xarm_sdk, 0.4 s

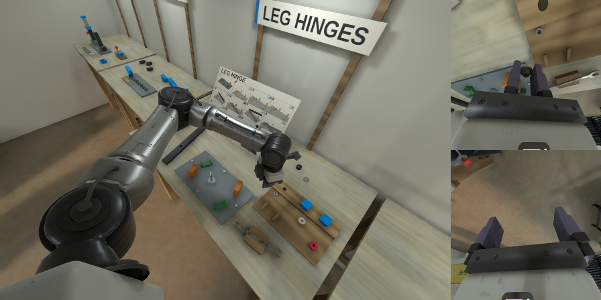R 299 -359 257, 0 0 -100, 0 -100 0, 94. L 454 336 81, 0 0 -100, -16 -99 0, 21. Base. Head 68 49. Camera 189 72 646, 25 61 -75, 93 -37 0
right.set_servo_cartesian([299.5, -359.3, 257.2, -179.9, 0.0, 0.0])
right.set_gripper_position(850)
left.set_servo_cartesian([454.1, 336.5, 80.8, 180.0, -0.3, -9.3])
left.set_gripper_position(192)
base.move(0.0, 0.0, 0.0)
head.move(68.0, 49.0)

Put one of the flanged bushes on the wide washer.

right.set_servo_cartesian([299.4, -359.2, 257.5, -180.0, 0.0, 0.0])
left.set_servo_cartesian([373.5, 393.6, 99.9, 180.2, -0.1, -6.5])
left.set_gripper_position(2)
base.move(0.1, -0.1, 0.0)
head.move(67.9, 49.0)
